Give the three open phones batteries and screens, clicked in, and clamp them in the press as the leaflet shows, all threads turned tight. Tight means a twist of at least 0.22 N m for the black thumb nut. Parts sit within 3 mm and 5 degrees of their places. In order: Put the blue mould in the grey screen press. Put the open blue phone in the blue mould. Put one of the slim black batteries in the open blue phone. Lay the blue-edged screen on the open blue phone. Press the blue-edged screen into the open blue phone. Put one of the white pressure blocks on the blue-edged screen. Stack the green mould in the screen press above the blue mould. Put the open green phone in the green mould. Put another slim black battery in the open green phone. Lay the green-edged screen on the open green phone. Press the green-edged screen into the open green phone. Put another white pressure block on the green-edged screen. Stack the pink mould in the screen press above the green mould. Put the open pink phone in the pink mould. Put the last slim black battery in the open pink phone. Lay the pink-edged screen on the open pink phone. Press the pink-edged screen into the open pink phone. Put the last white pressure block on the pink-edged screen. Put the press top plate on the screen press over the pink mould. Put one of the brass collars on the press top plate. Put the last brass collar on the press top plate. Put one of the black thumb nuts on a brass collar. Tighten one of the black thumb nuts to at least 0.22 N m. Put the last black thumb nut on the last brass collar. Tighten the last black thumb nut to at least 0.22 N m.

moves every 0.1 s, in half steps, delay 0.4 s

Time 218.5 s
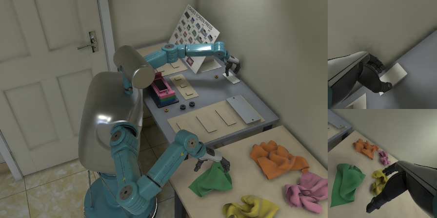C543 R542781464500600500600500504096t515488623i521606624m504606625e467764419 L596818673500600500412500452043t515483624i522424625m504424625e502774664

L502508505
L504518509500498500500
L504526509
L504526506
L501524503
L502520501499500497500
hold
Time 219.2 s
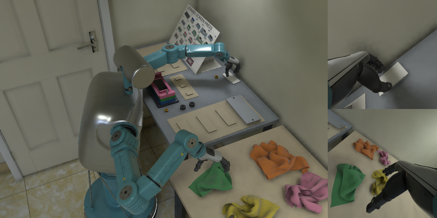C543 R542781464500600500600500504096t515488623i521606624m504606625e467764419 L597820674500600500413500451043t515483624i522424625m504424625e502775664

hold
hold
hold
Lt501496500i500502500m500502500
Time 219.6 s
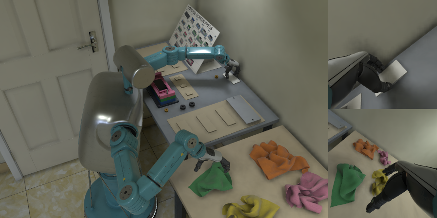C543 R542781464500600500600500504096t515488623i521606624m504606625e467764419 L597824675501600500413500451043t515483624i522424625m504424625e502777663

Lt500494500i500504500m500505500
L500502500
Lt500496500i500504501m499500500
Lt500496499i499500500m500501499
Lt501492498i499503499m500503499
Lt501488498i499505499m500504499
L500500500t501488498
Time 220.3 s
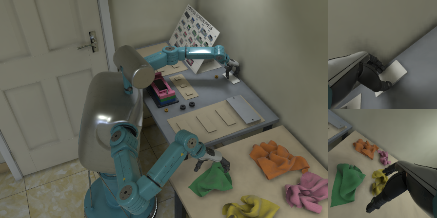C543 R542781464500600500600500504096t515488623i521606624m504606625e467764419 L597824675501600500413501451038t515480625i522427625m504426626e502777663

L500494500
L500484500
L500476500
L500470500
L500468500
L500478500
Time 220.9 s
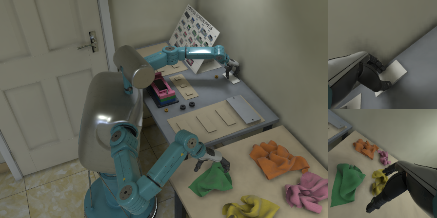C543 R542781464500600500600500504096t515488623i521606624m504606625e467764419 L597824675501600500413500451037t515478624i521427625m504425625e502777664

hold
hold
hold
B497498500
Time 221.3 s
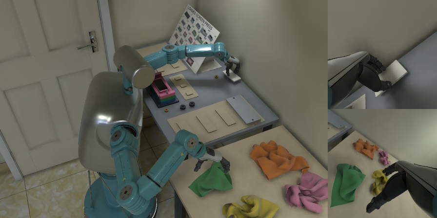C543 R542781464500600500600500504096t515488623i521606624m504606625e467764419 L597818675501600500413501451037t515478624i521427626m504425625e502775664

B490491500
B479482500
B469474500
B462467500
B457462500
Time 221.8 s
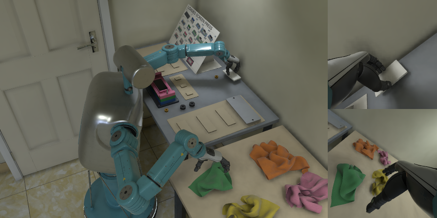C543 R541781464500600500600500504096t515488623i521606624m504606625e467764419 L597818675501600500413500451037t515478624i521427626m504425625e502775663

B454460500
B454461500
B458464500
B464469500
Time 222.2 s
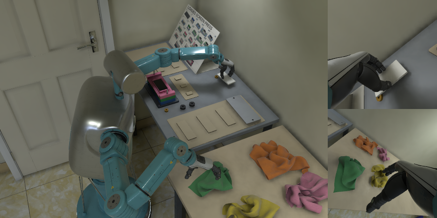C543 R530781453500600500600500504096t515488623i521606624m504606625e456764408 L585817664501600500413500451037t515478624i521427626m504425625e490775652

B472476500
B482485500
B492494500
hold
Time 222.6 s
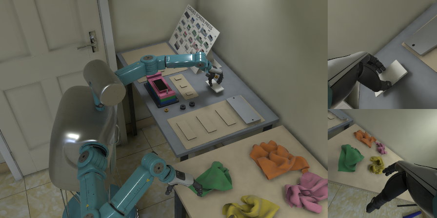C543 R510781435500600500600500504096t515488623i521606624m504606625e436764390 L566817646501600500413501451037t515478624i521427626m504425625e471775635

hold
hold
hold
hold
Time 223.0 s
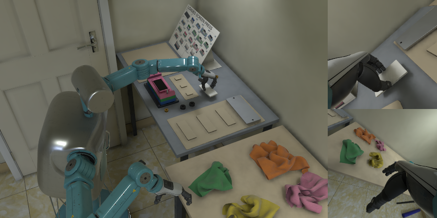C543 R502781427500600500600500504096t515488623i521606624m504606625e428764382 L557817638501600500413501451037t515478624i521427626m504425625e463775627

hold
L478492500
L454484502500502500500
L437480505500504500500
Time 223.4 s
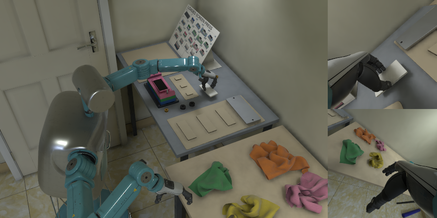C543 R502781427500600500600500504096t515488623i521606624m504606625e428764382 L558817638501600500413500451037t515478624i521427626m504425625e463775627

L431478504
L428478502499502502500
L428478502497504501500
L429478503
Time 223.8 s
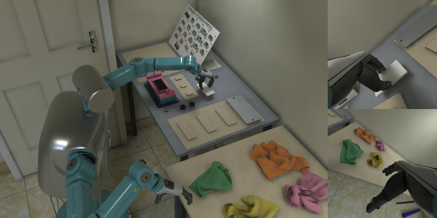C543 R502781427500600500600500504096t515488623i521606624m504606625e428764382 L551815639501600500412501452037t515478624i521427626m504425625e458775632

L429476503499504502500
L429476503
L428476502499504502500
L429478503
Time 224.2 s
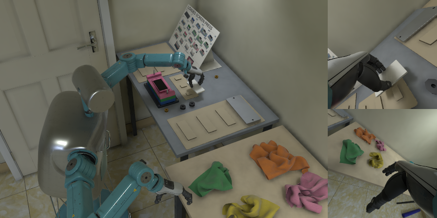C543 R502781427500600500600500504096t515488623i521606624m504606625e428764382 L537811639501600500411501454037t515478624i521427626m504425625e445774641

L429478503500504500500
L429478503
L429482503497504501500
L432490502
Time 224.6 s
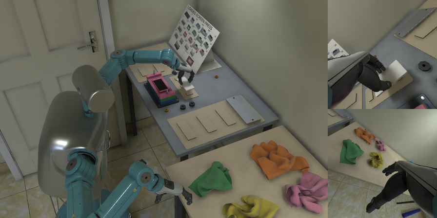C543 R502781427500600500600500504096t515488623i521606624m504606625e428764382 L522806639501600500410501457037t515478624i521427626m504425625e432773648

L434498503499504502500
L432506502
L432510502500504500500
L441512502e439500497
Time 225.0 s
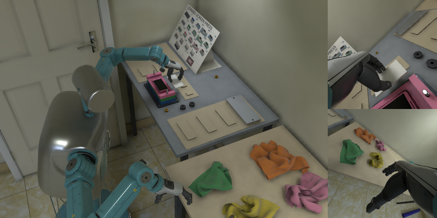C543 R502781427500600500600500504096t515488623i521606624m504606625e428764382 L507802640502600499409501459037t515478624i521427626m504425625e417771651

L454510502
L475506501
L491502500
L500500500499500502500
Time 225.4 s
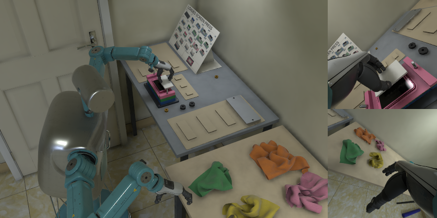C543 R502781427500600500600500504096t515488623i521606624m504606625e428764382 L493803640502600500408501461037t515478624i521427626m504425625e402769651

hold
hold
L496506503
L495512506
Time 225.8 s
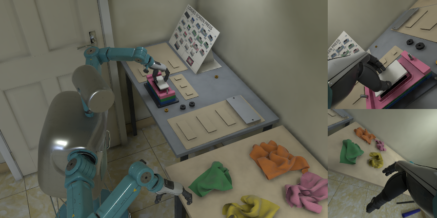C543 R502781427500600500600500504096t515488623i521606624m504606625e428764382 L488804640502600500408501461037t515478624i521427626m504425625e395770651

L496514504
L499512502
L500510500
L500506500
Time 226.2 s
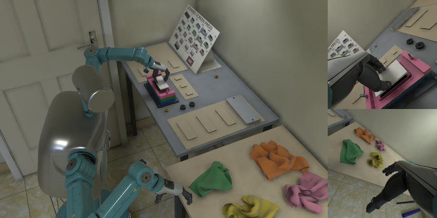C543 R502781427500600500600500504096t515488623i521606624m504606625e428764382 L488806641501600499408501461037t515478624i521427626m504425625e395770651

hold
L500502500
hold
hold
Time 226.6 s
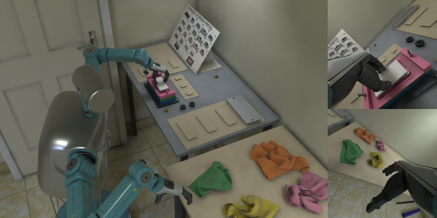C543 R502781427500600500600500504096t515488623i521606624m504606625e428764382 L487808641501600499408501461037t515478624i521427626m504425625e394770650

L500500500t501490498i500505499
Lt501496499i500501499m500502499
L500498500t500503500i500497500m500499500
L500496500t500506500i501495500m500497500
L500492500t500507500
L500490500t500504500
L500484500
L500478500
L500476500
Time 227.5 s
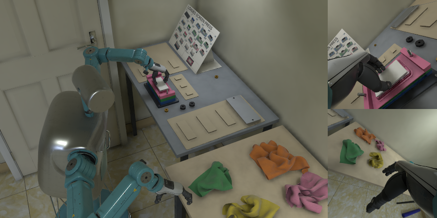C543 R502781427500600500600500504096t515488623i521606624m504606625e428764382 L487807641501600499408501461041t515481624i521424625m504424625e394769650

L500478500
L500484500
hold
hold
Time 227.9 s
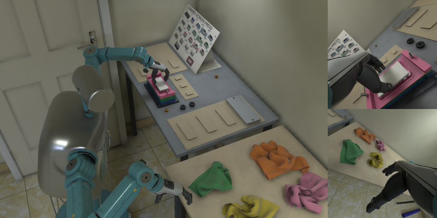C543 R502781427500600500600500504096t515488623i521606624m504606625e428764382 L487804641501600499408501461047t515484624i522422625m504422625e394769651

hold
hold
hold
L502502501
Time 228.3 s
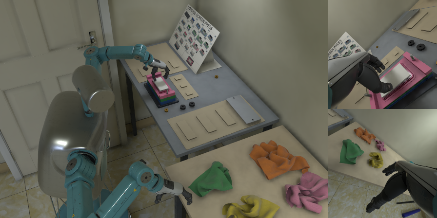C543 R502781427500600500600500504096t515488623i521606624m504606625e428764382 L487801641501600499408501461047t515485624i522422625m504422625e395769651

hold
L502500501
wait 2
B501501500
B506505500
B515513500
B526522500
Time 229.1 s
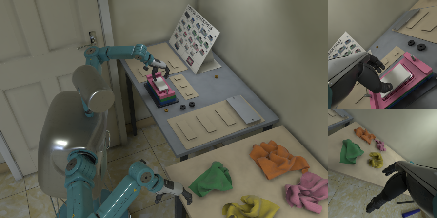C543 R502781427500600500600500504096t515488623i521606624m504606625e428764382 L488801641501600499408501461047t515485624i522422625m504422625e396769651

B536529500
B542535499
B545538499
B546538500
